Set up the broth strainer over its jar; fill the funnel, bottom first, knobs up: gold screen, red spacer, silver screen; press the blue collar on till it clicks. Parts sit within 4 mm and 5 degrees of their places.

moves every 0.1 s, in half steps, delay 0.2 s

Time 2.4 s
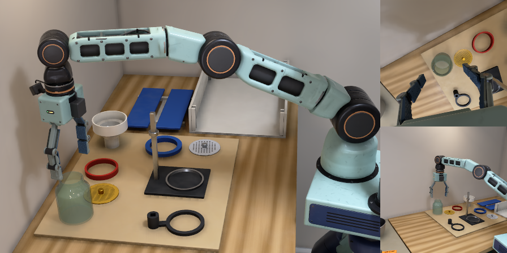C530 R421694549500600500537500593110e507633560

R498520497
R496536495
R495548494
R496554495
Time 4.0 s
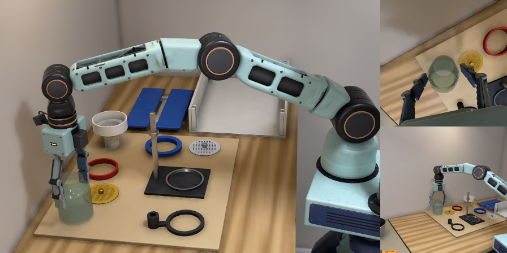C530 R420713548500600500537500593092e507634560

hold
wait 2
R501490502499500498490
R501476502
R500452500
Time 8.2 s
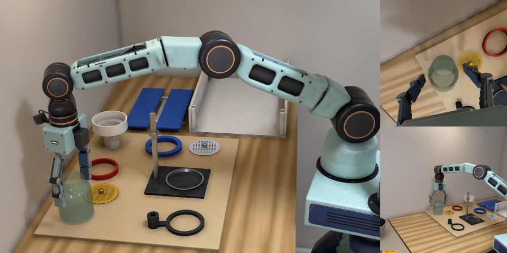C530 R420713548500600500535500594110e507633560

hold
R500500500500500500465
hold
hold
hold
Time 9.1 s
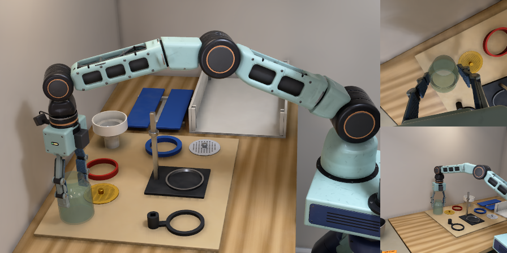C530 R420713548500600500535500594082e507633560

R500500500502500499490
hold
hold
R500500500500500500500
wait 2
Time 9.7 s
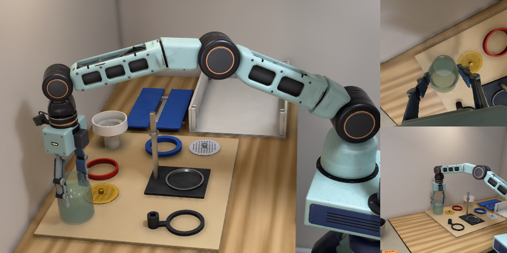C530 R420713548500600500535500594081e507633560

R500490500
R500476500
R500454500
R502438499
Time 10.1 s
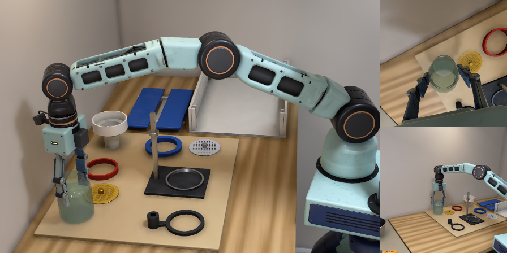C530 R420712548500600500535500594081e507633560

R503436498
R509446495
R531458484500498500500
R555468470500496500500
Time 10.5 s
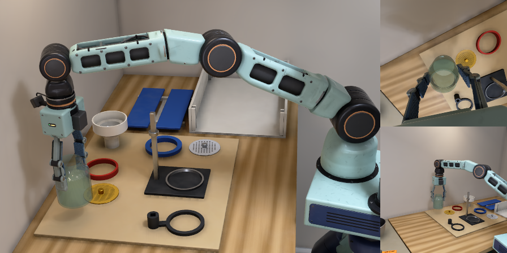C530 R421700548500600500535500594081e508632560

R579476465
R593486466500496500500
R597494476499494498500
R602500485500494497500
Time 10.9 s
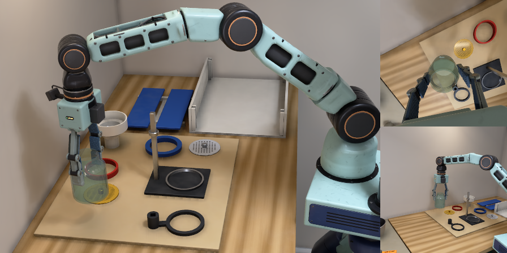C530 R434694542499600500533500594081e518617559

R603506499500494497500
R603510512500494497500
R596514530500494497500
R590516545500494497500
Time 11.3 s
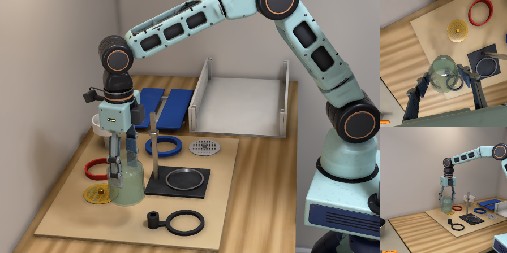C530 R456694540499600500528500596081e537600560

R582516561500494497500
R570516572499494498500
R559520580499494498500
R549520586502494499500
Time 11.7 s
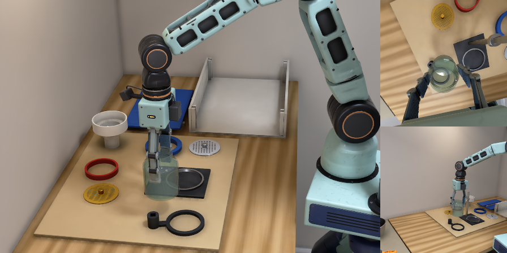C530 R475698551499600500523500597081e553591564

R536518586
R527516585502496499500
R519516571
R511514557
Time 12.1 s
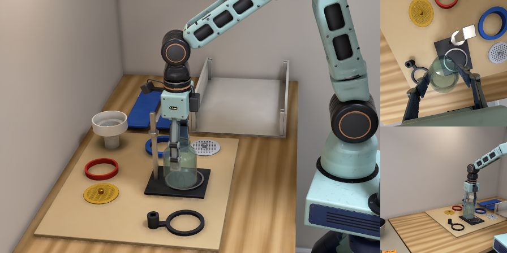C530 R485702570500600500520500598081e561588568

R506510538
R503508520
R502504509
R500500503
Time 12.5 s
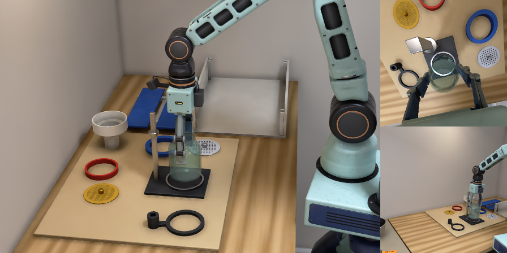C530 R487706580500600500519500598081e561588570

R500498500500498500500
hold
R500498500
hold
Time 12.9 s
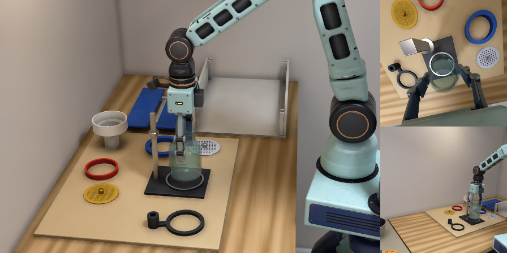C530 R487706581500600500518500598081e561589571

R499502498
R499506496
R498506494
R498506494
R498506497
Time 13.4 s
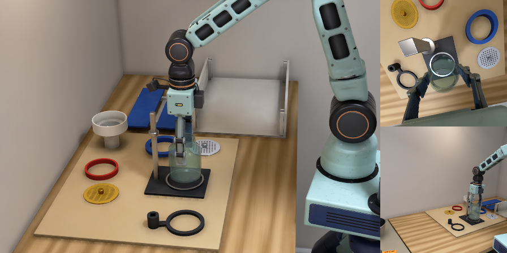C530 R487707581500600500518500598081e560589571

R499506498
R499506498
R499508498
R500510500
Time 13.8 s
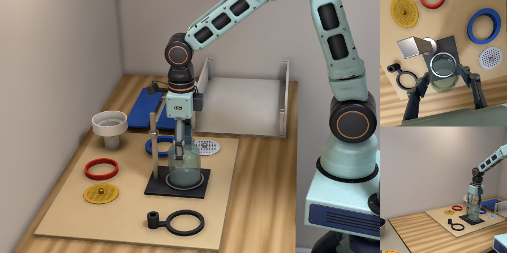C530 R486709580500600500518500598081e559589571

R501508502
R501508502
R500506500
R500498500
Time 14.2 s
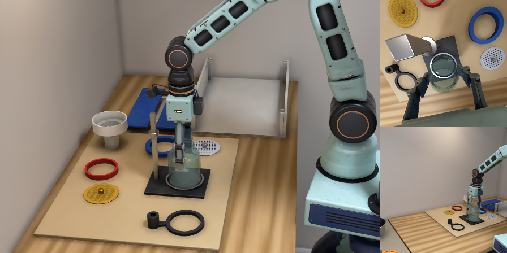C530 R486711580500600500518500598081e558590571

hold
hold
hold
hold
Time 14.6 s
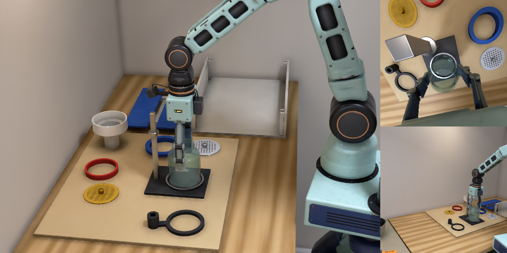C530 R486711580500600500518500598081e558590571

hold
R500500500500500500519
hold
hold
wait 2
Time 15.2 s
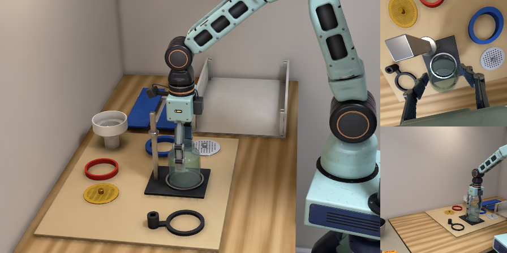C530 R486711580500600500518500598099e558590571

R502492499
R502482499
R500462500
R500444500
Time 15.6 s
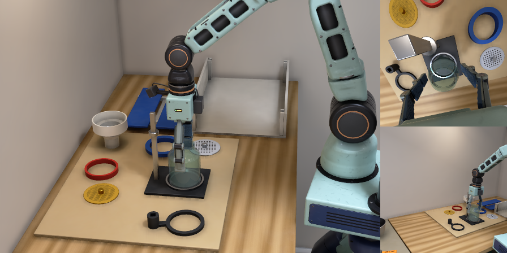C530 R486709580500600500518500598101e558589571

R502438499
R500444497500502500460
R492456483500504500460
R484464462500508500460
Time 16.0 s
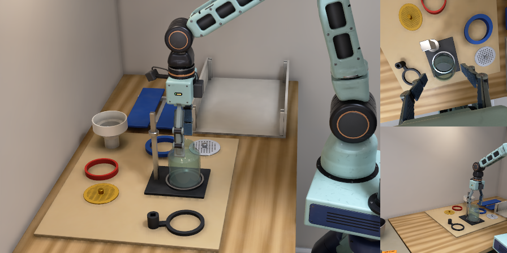C530 R486698580500600500518500598100e564588570

R474476440499512498460
R465488421499518498471
R460502412500524500500
R460514409500526500500
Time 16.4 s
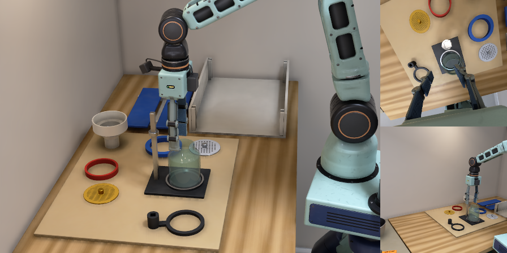C530 R482691570500600500526500597058e565587568

R462526411500526500500
R463538415500526500500
R467548427498524501500
R472556441498520501500
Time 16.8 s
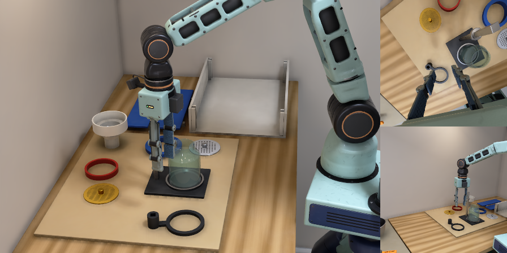C530 R474695550500600501544499590050e556590564

R481554459498516501500
R488548471498510501500
R493536485498506501500
R497524492
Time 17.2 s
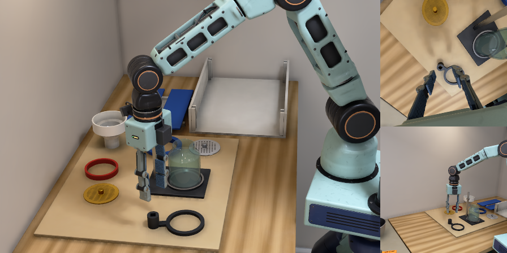C530 R469706538501600501556499583050e545595560

R499512498
R500502500
hold
hold
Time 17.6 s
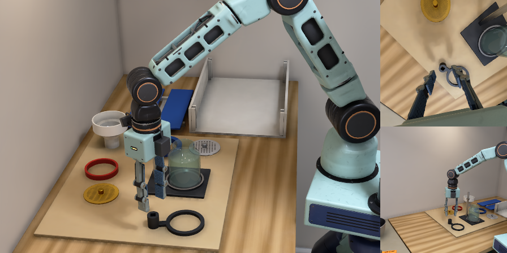C530 R468711537500600500558500582050e541597559

R500508500
R500520497500502500500
R499534496
R499544496
R500544497
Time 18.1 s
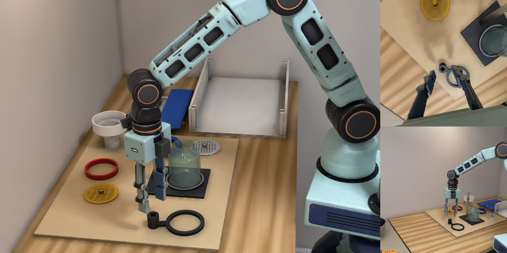C530 R468713536500600500558500581050e541598559

R500536500
R500524500
R500514500
R500506500
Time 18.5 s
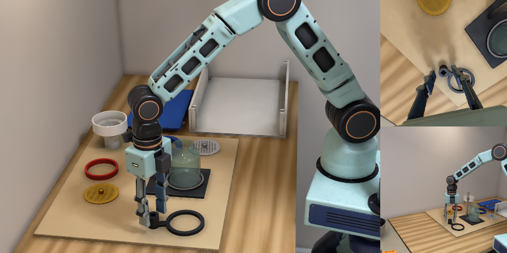C530 R468722536500600500558500581050e537600558

hold
hold
R500500500500500500468
hold
hold
